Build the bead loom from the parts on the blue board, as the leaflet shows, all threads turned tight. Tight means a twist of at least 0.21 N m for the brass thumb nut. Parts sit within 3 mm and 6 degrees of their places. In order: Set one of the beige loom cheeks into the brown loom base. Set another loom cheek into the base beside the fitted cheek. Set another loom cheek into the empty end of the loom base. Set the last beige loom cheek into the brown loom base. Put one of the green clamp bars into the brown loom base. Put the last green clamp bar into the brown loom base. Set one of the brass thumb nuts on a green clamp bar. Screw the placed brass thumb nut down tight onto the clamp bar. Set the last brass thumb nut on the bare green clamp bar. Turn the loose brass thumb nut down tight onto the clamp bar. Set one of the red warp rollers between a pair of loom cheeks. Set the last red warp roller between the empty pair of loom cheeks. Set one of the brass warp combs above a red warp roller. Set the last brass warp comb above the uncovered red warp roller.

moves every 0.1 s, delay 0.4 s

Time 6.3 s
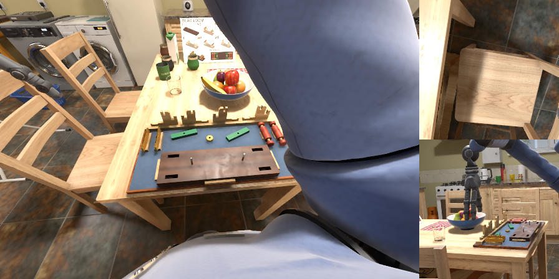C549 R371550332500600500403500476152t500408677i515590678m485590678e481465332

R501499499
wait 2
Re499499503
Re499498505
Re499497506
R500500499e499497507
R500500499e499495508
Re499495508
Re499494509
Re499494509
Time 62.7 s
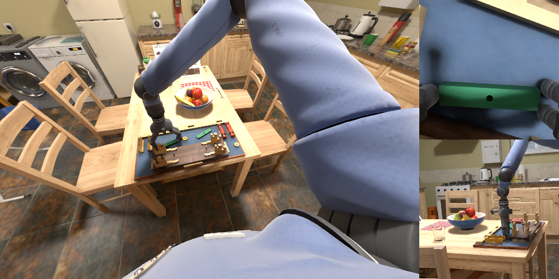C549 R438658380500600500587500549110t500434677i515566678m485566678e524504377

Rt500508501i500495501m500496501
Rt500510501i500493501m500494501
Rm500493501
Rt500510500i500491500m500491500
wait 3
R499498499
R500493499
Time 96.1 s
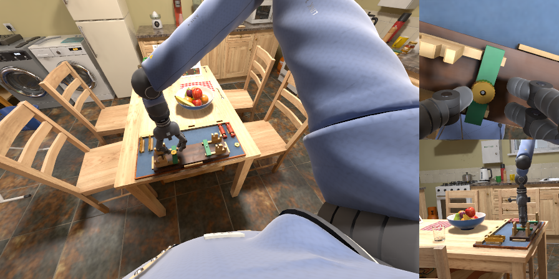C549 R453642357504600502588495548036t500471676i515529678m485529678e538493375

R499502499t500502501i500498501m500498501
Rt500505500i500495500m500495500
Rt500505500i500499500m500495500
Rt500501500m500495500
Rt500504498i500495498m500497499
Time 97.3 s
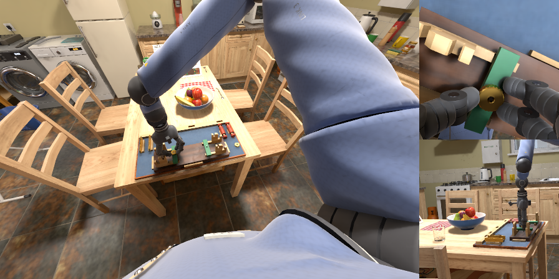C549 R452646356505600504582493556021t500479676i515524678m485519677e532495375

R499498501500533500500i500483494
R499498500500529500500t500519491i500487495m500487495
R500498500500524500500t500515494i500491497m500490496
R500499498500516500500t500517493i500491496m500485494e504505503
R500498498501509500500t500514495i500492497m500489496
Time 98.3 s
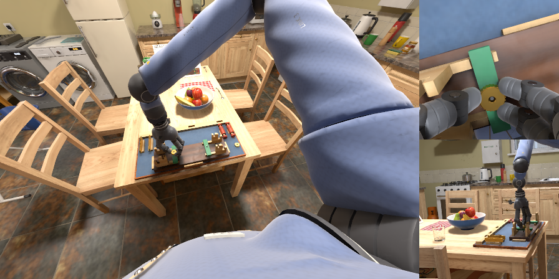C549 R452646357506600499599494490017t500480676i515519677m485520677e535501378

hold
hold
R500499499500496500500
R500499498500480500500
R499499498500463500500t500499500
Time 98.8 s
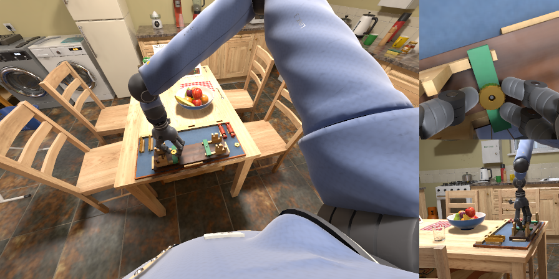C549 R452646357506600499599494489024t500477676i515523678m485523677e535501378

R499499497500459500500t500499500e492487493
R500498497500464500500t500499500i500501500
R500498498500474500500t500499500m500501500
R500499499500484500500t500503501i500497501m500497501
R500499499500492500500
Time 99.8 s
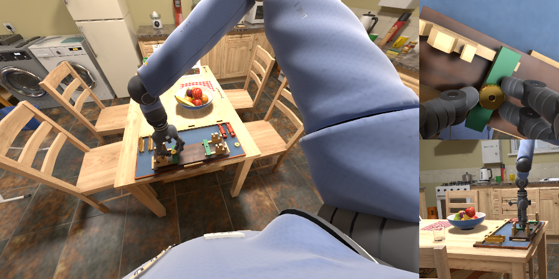C549 R452645356505600504582494557022t500478677i515522679m485522678e532495375

Rt500523490i500482493m500484493
R499499499500502500500t500524490i500481493m500482493
R499499500500514500500t500523490i500481493m500481493
R499499500500527500500m500481492
R499499500500532500500e505511506
R500499499500533500500m500480492
R500499499500529500500
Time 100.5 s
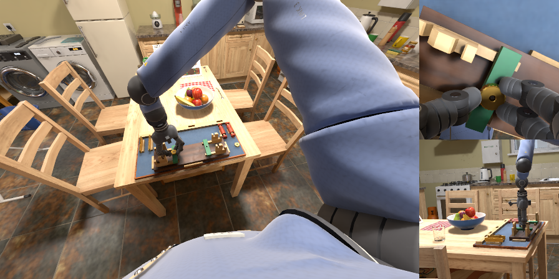C549 R452645356505600504583494556017t500480676i515520678m485519678e532495375

R500499499500524500500
R500499498500517500500i500485494
R499499496500510500500t500517493i500490496m500482494
R499499496500505500500t500506498i500497499m500493498
R499499497500503500500t500499500i500501500m500499499
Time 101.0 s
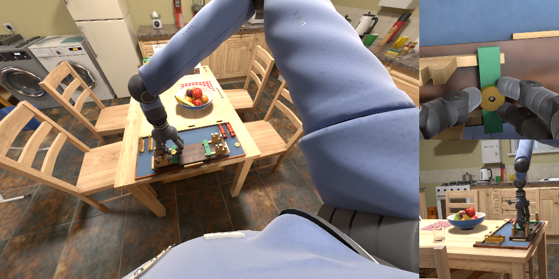C549 R452646357506600500600494506016t500480676i515517677m485520678e535500377

Rt500498500i500502500m500500499
Rt500497500i500503500m500502499
Rt500496500i500504500m500503500
Rm500503500
Rm500501500
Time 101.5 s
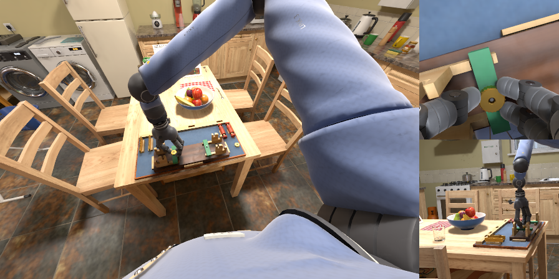C549 R452646357507600499599493490019t500479676i515518678m485523679e536502378

R500499499500497500500i500501500
R500499498500480500500i500502500e495492496
R500499498500463500500m500499499
R499499497501459500500
R500499498500464500500i500501500
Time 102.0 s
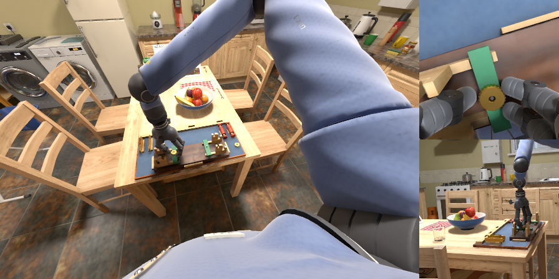C549 R452646357506600499599494489028t500474677i515523678m485526679e536502378

R500499499500474500500t500499500e497492496
R500499499500483500500t500504500i500496500m500496500
R499499498500492500500t500505500
Rt500505500i500499500m500495500
Rt500501500i500500499m500495500
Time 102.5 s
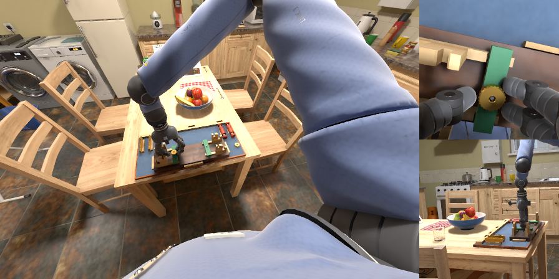C549 R452646356506600503590493543028t500474677i515524678m485525678e533497376

Rm500495500
Rt500506498i500494498m500497499
Rt500515494i500487496m500491496
Rt500523490i500480494m500484493
R499499499500502500500t500524489i500479493m500483493
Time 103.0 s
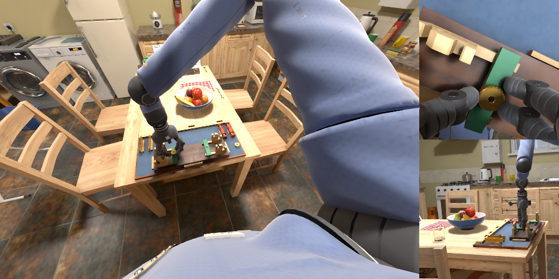C549 R452646356505600504582494556023t500477677i515525678m485520679e532495375

R499499499500512500500t500523490
R499499500500523500500m500482493
R499498500500529500500i500486495
R499498500500529500500
R500498500500524500500e504507503
R500498500500517500500
R500499500500510500500
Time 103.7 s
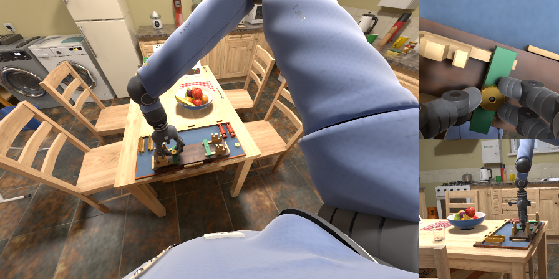C549 R452646356506600503591493541016t500481676i515519677m485520678e532497376

R500499499
R500499498i500488496m500479492
hold
R500499498501501500500
R500499498501509500500
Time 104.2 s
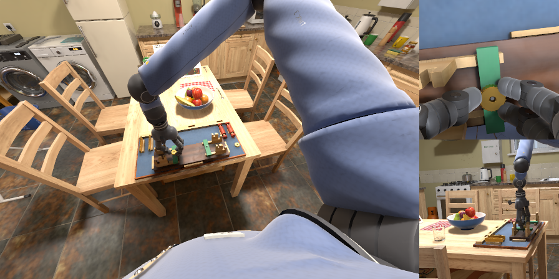C549 R452646357506600500600494505017t500481676i515518677m485521678e535500377

R500499498500515500500
R500499498500512500500
hold
hold
Rt500517493i500493497m500484493
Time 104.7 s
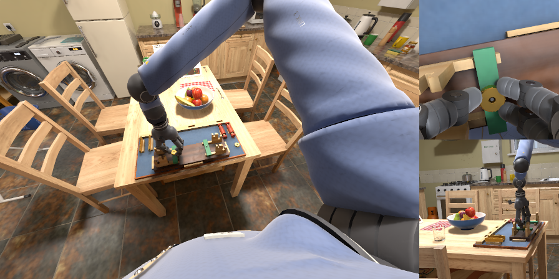C549 R452645357507600500600493496016t500481676i515517677m485521678e535500377

Rt500506498i500498499m500494498
Rt500499500i500501500m500501500
Rt500498500i500502500m500502500
Rt500497500i500503500m500503500
Rt500497500i500503500m500503500
Ri500503500m500502500
hold
R499498498t500498500i500504500m500502500
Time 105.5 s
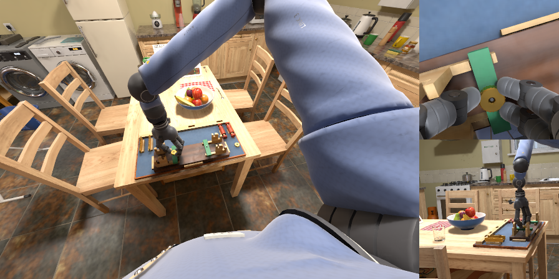C549 R452645357507600499599493489019t500479676i515518677m485523678e535501378

R500487499t500497500i500505501m500501500
R503474500500502500500
R516466503500509501500
R530466507500516501500t500499500e546481496
R544474511500522501500e556488497
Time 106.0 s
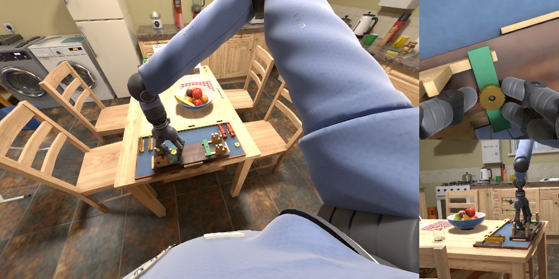C549 R452645357507600499599493489027t500475676i515523677m485526678e535501378

R550485513500526500500e562498499
R553494514500528500500e564506499
R553497514500528500500e564507496
R554498513501528500500e564508493
R554499512501528500500e564510490
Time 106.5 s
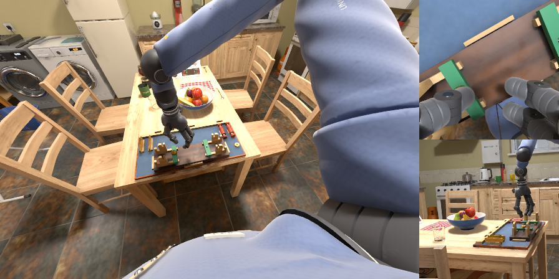C549 R467630361504600498593495463031t500473676i515526678m485527678e554492376

R554499513501528500500e563510487
R554499513501528500500e561511484
R553501513501528500500e559513482
R553504513501528499500e558514480
R552509513501527499500e553518480
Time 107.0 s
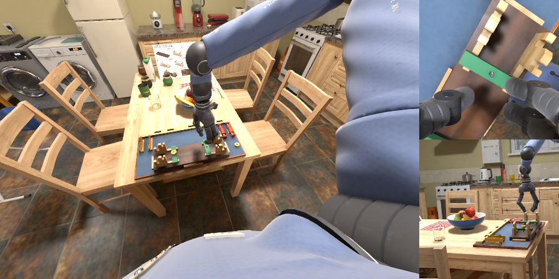C549 R496629368501600497562497421031t500473676i515526678m485527678e589496372

R549515512501526499500e549521481
R544525511501523499500
R536533509501519499500
R522534505501512499500
R509529501501505499500e512532503
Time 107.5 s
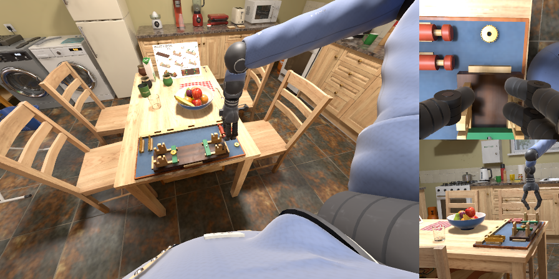C549 R525632375499600498514498401031t500473676i515526678m485527678e620503361

R501516499e506526504
hold
R499498499501500500500
hold
R499500499
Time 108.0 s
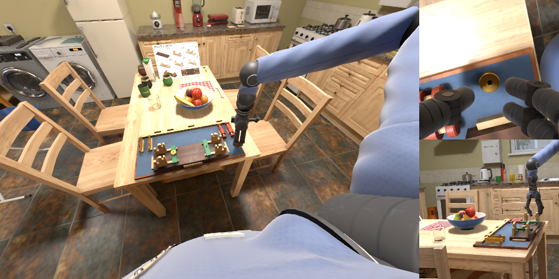C549 R538649379500600499490499401031t500473676i515526678m485527678e634517357

R500504500
R501508500501501500500
R501512499
R500514499
R499513499
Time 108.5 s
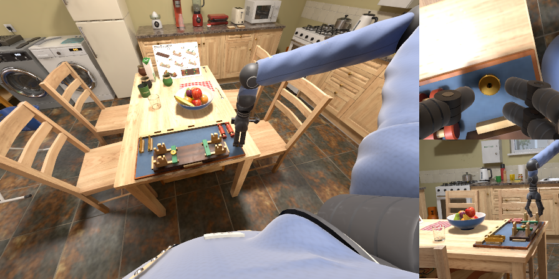C549 R538650379500600500490500401031t500473676i515526678m485527678e634520358

R499509499
R499504499
R500501498
R500500498
Rt500504500i500495500m500495500
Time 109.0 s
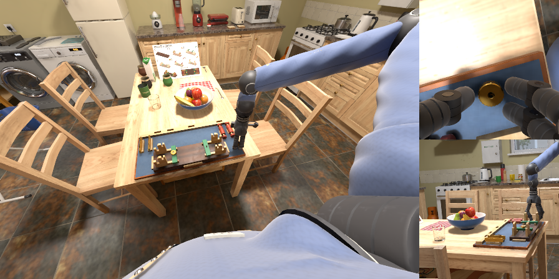C549 R538657379500600500489500401031t500473676i515526678m485527678e634525359

hold
Rt500504500i500495500m500495500
Rt500504500i500495500m500494500
Rt500501500i500495500
Rt500499500i500501500m500494500
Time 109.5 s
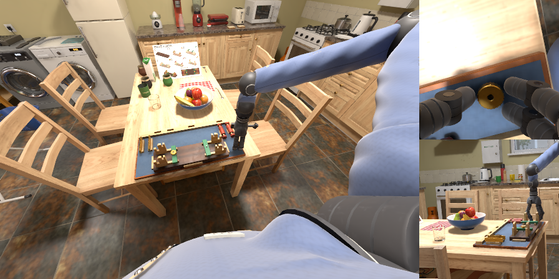C549 R539658379499600500489500401028t500474676i515524678m485525678e634526359

Ri500501500m500493499
Rm500493499
Rm500493499
hold
Rt500503499i500498499m500498499
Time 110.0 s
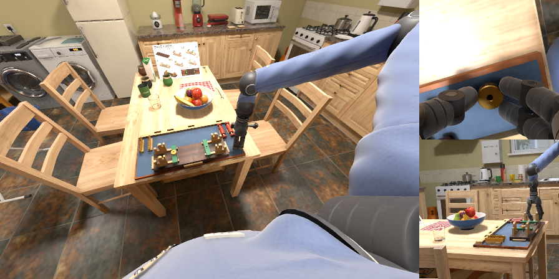C549 R539658379499600500489500401023t500476677i515521678m485521679e634526359

Rt500506498i500495498m500496498
Rt500508498i500494498m500495498
hold
Rt500506498
Rm500494498
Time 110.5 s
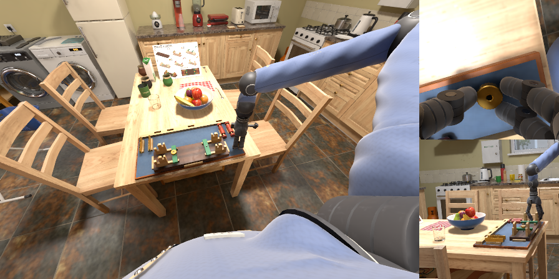C549 R539658379499600500489500401021t500476676i515520678m485518678e634526359

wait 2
R499494499t500506498
R499486499i500495499
R498473499m500494498e502485494
R495462498500503499500
R484453495500509499500
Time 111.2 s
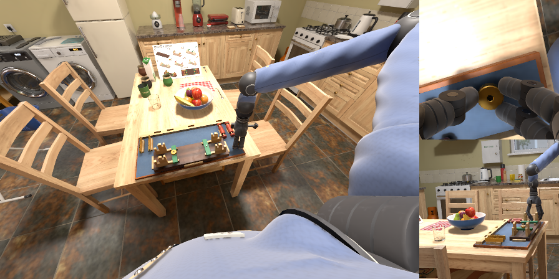C549 R539658379499600500489500401019t500477676i515519677m485518678e634526359

R472452492500515500500
R459462489500523500500e471476512
R449475486500529500500e458480520
R443487484499532500500e449489525
R442497482499534500500e447496526
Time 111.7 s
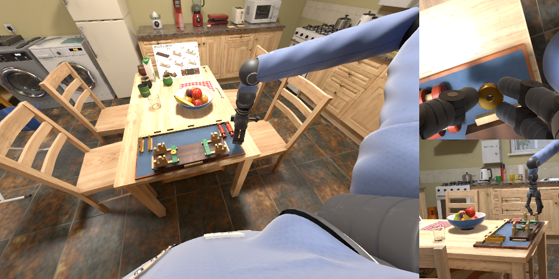C549 R536643378500600501483501401019t500477676i515519678m485518678e633517357

R445507483500533500500e447504526
R450515485501529501500e450510523
R466520489500520501500
R483521493500511501500
R495514497
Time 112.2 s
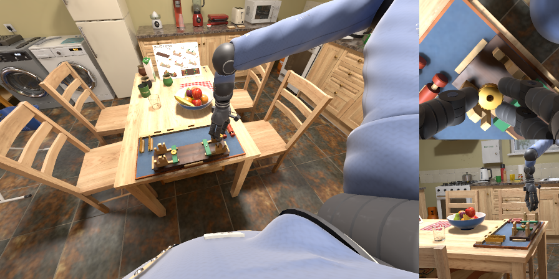C549 R510631371500600500436501424019t500477676i515519678m485518678e610507368

hold
hold
hold
R500500501499500500500
R502502504498499499500
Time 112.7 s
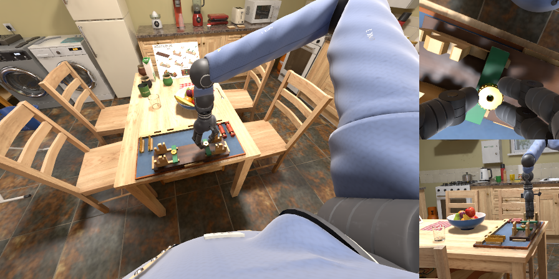C549 R494641367500600501415501448019t500477676i515519678m485518678e592513377

R502502503
R501501500
R500502498
R499503498
R499504499
